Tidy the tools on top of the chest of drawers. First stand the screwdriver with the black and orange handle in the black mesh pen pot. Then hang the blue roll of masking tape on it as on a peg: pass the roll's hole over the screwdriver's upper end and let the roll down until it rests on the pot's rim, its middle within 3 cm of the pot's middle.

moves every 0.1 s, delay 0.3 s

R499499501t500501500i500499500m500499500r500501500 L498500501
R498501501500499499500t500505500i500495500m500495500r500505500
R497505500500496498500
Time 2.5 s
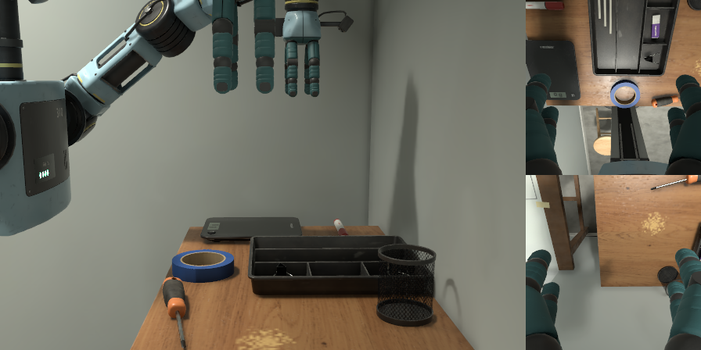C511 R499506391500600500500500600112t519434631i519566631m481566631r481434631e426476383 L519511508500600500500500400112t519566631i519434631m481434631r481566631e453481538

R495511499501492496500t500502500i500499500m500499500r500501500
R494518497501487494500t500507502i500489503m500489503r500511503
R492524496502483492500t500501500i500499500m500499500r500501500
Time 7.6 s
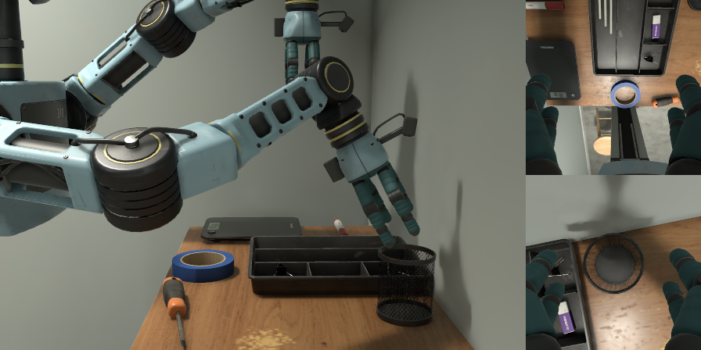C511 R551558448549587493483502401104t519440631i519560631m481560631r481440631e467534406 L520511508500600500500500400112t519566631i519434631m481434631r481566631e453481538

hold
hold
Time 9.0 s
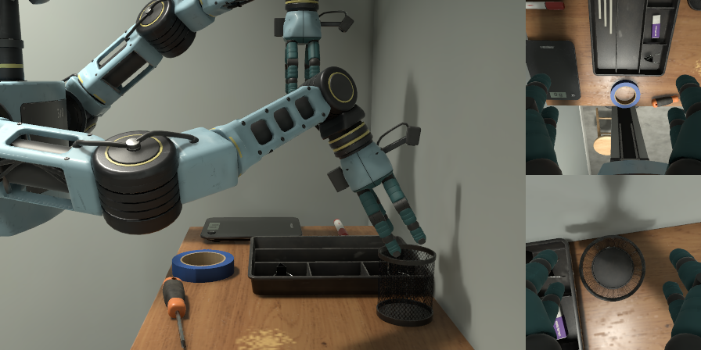C511 R552560448550587493486500401104t519440631i519560631m481560631r481440631e467534406 L520511508500600500500500400112t519566631i519434631m481434631r481566631e453481538

R502525501
R501521500
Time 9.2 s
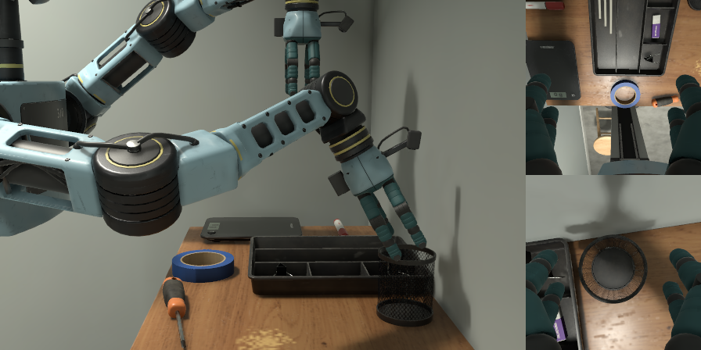C511 R552563448550587493486500401104t519440631i519560631m481560631r481440631e467535407 L520511508500600500500500400112t519566631i519434631m481434631r481566631e453481538

R500515500
R499508500
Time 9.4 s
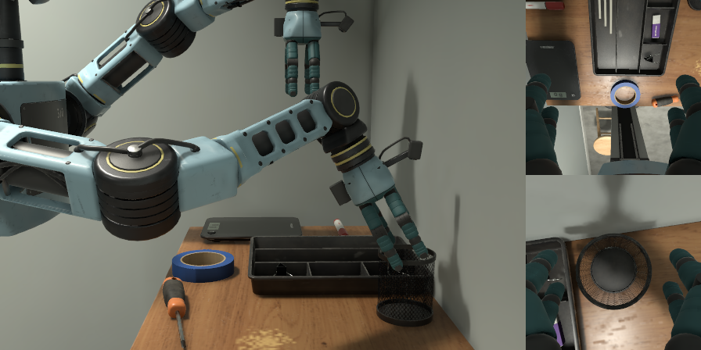C511 R553567448549587493486500401104t519440631i519560631m481560631r481440631e466537407 L520511508500600500500500400112t519566631i519434631m481434631r481566631e453481538

hold
hold
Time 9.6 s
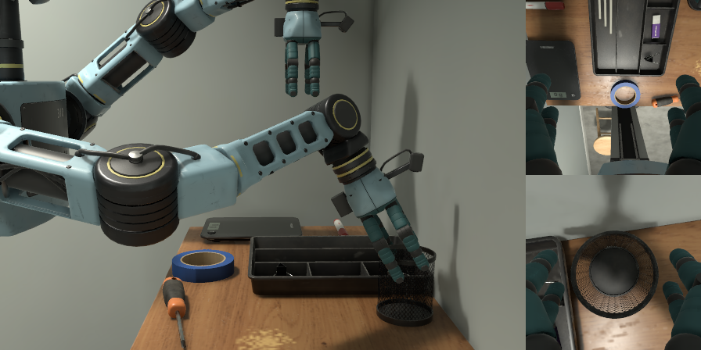C511 R554571448549587493486500401104t519440631i519560631m481560631r481440631e466538407 L520511508500600500500500400112t519566631i519434631m481434631r481566631e453481538

Rt500506500i500494500m500494500r500506500
Rt500512500i500488500m500488500r500512500
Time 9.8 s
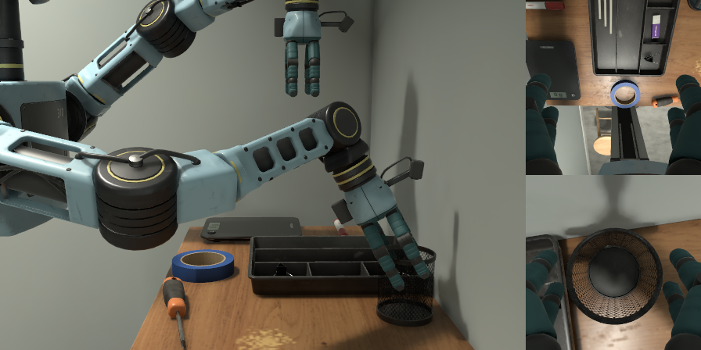C511 R554573448549587493486500401104t519440631i519560631m481560631r481440631e466539407 L520511508500600500500500400112t519566631i519434631m481434631r481566631e453481538

Rt500512500
Rt500511500i500489500m500489500r500511500
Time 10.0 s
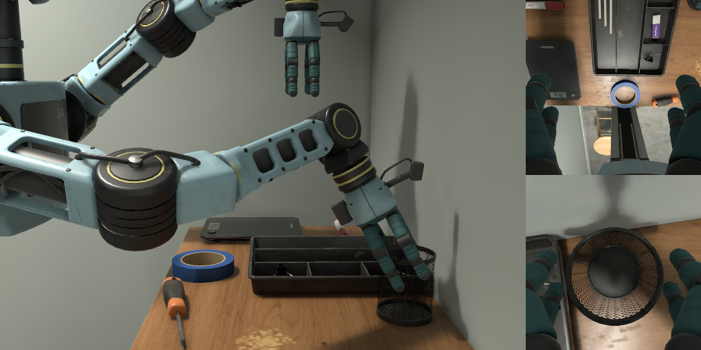C511 R554573448550587493486500401104t519440631i519560631m481560631r481440631e466539407 L520511508500600500500500400112t519566631i519434631m481434631r481566631e453481538

Rt500512500i500489500m500489500r500511500
Rt500510500i500489500m500489500r500511500
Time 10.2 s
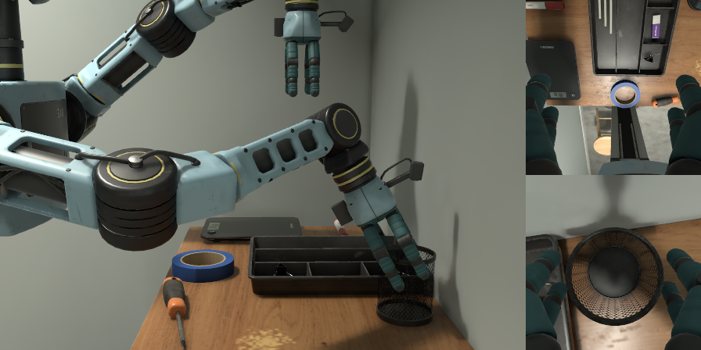C511 R554573448550587493486500401094t519446631i519555631m481555631r481445631e466539407 L520511508500600500500500400112t519566631i519434631m481434631r481566631e453481538

Rt500505500i500496500m500496500r500504500
Rt500502500i500497500m500498500r500502500
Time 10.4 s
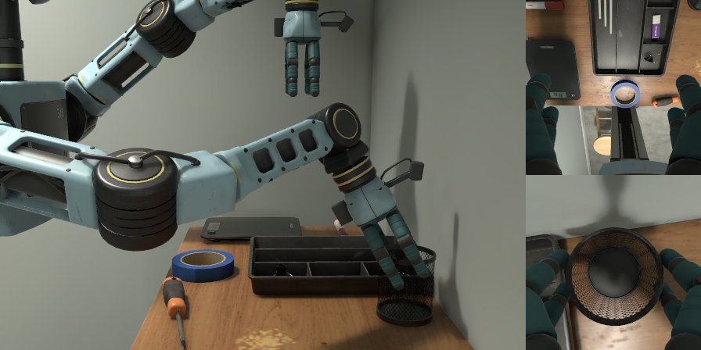C511 R554573448550587493486500401080t519453631i519549631m481549631r481451631e466539407 L520511508500600500500500400112t519566631i519434631m481434631r481566631e453481538

Rt500507500i500489500m500489500r500510500
Rt500512499i500480499m500481499r500519499
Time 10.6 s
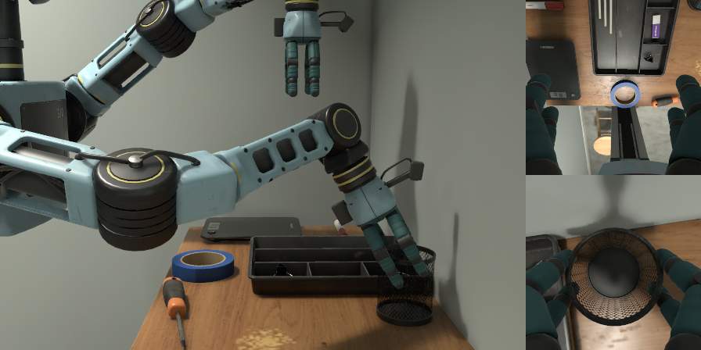C511 R554573448550587493486500401070t519459631i519544631m481544631r481457631e466539407 L520511508500600500500500400112t519566631i519434631m481434631r481566631e453481538

Rt500514499i500477498m500478498r500521498
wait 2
R498499500
R496498500
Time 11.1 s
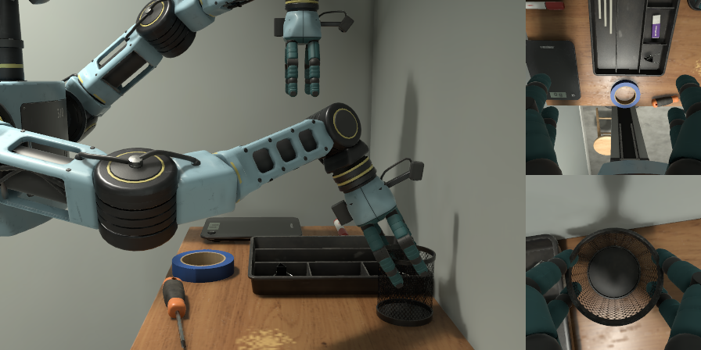C511 R554573448549587493486500401067t519460631i519543631m481542631r481458632e466539407 L520511508500600500500500400112t519566631i519434631m481434631r481566631e453481538

R492497500
R488497500
R484497500e496507493
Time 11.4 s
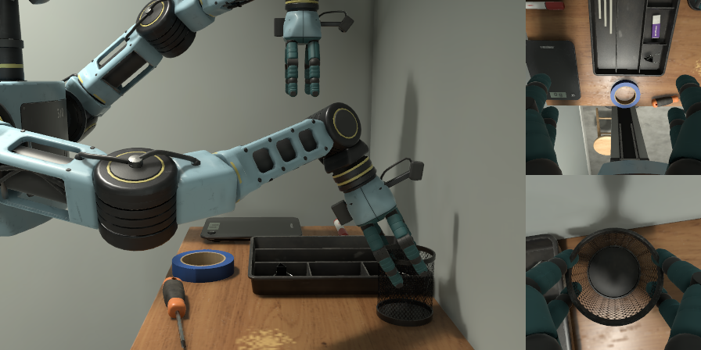C511 R554573448549587493486500401067t519460631i519543631m481542631r481458631e466539407 L520511508500600500500500400112t519566631i519434631m481434631r481566631e453481538

R481499500
R483500500
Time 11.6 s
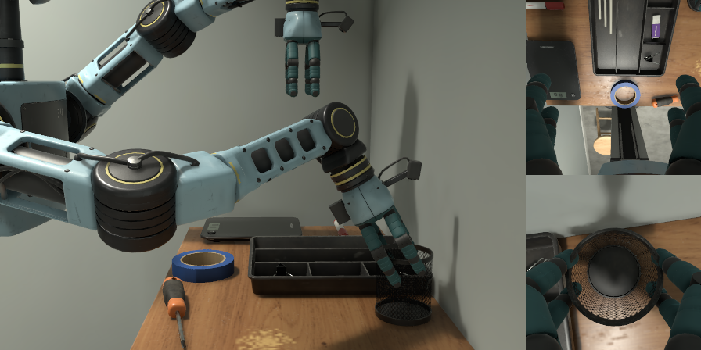C511 R552572448550587493486500401067t519460631i519543631m481542631r481458631e466539406 L520511508500600500500500400112t519566631i519434631m481434631r481566631e453481538

R486501501
R491501501
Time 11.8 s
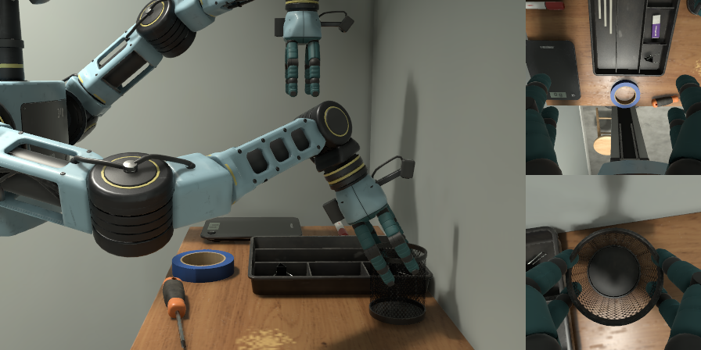C511 R550572448550586493486500401067t519460631i519543631m481542631r481458631e465540404 L520511508500600500500500400112t519566631i519434631m481434631r481566631e453481538

R494501501t500510499i500484499m500484499r500515499
Rt500503500i500494500m500495500r500505500
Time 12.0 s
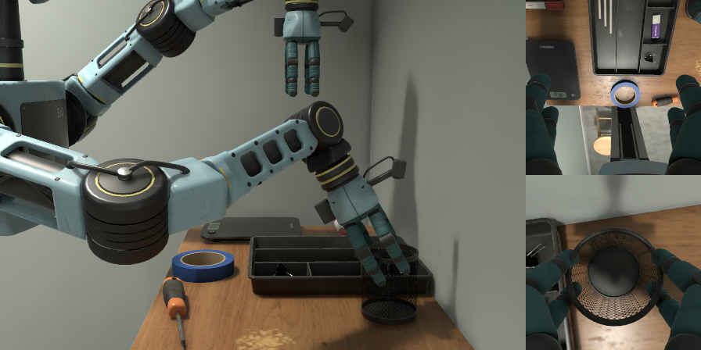C511 R547572448550586493486500401067t519460631i519543631m481542631r481458631e464542403 L519511508500600500500500400112t519566631i519434631m481434631r481566631e453481538

Rt500499500i500501500m500501500r500499500
Rt500497500i500503500m500503500r500497500
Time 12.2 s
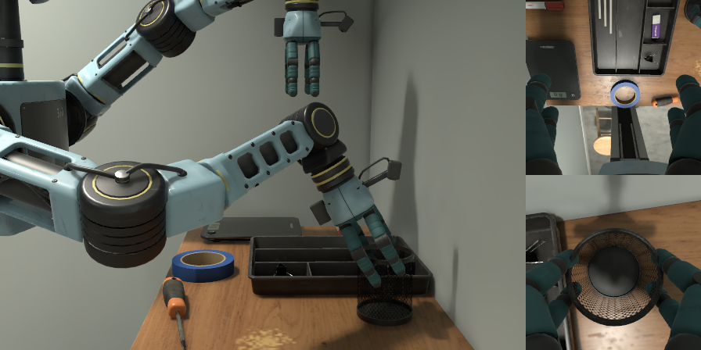C511 R546573448550586493486500401067t519460631i519543631m481542631r481458631e463542402 L520511508500600500500500400112t519566631i519434631m481434631r481566631e453481538

R499500500t500495500i500505500m500505500r500495500
Rt500481500i500517500m500517500r500483500
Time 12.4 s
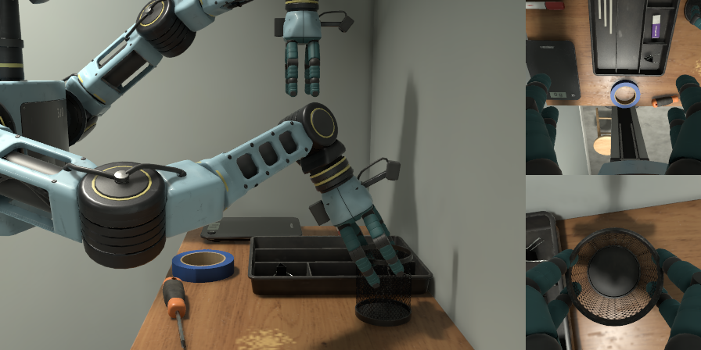C511 R545573448550586493486500401068t519459631i519544631m481543631r481458631e463543401 L520511508500600500500500400112t519566631i519434631m481434631r481566631e453481538

Rt500481500i500517500m500517500r500483500
Rt500487499i500511499m500512499r500487499
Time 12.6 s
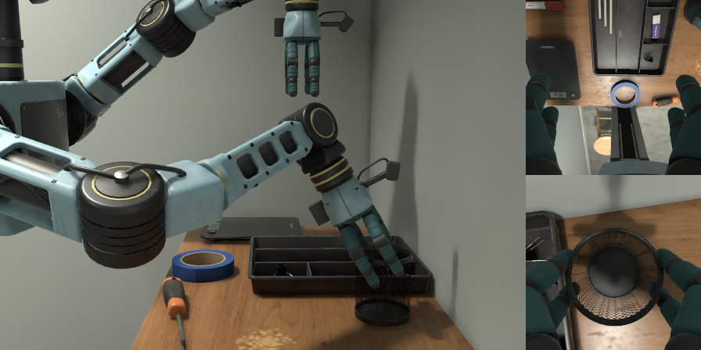C511 R545573448550587493486500401072t519458631i519546631m481545631r481456631e463543401 L520511508500600500500500400112t519566631i519434631m481434631r481566631e453481538

Rt500496499i500503499r500495499
hold
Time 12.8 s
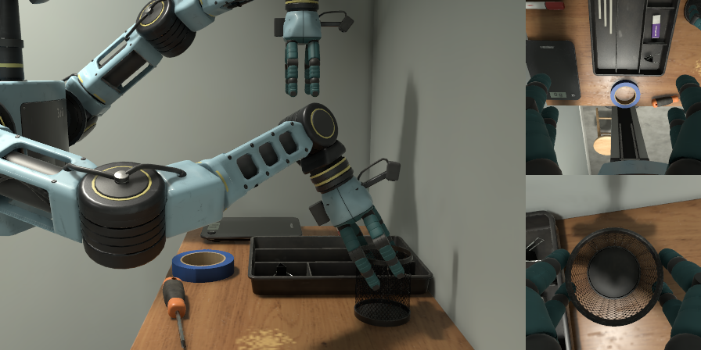C511 R545573448550587493486500401090t519448632i519554632m481552632r481448632e463543401 L520511508500600500500500400112t519566631i519434631m481434631r481566631e453481538

hold
hold
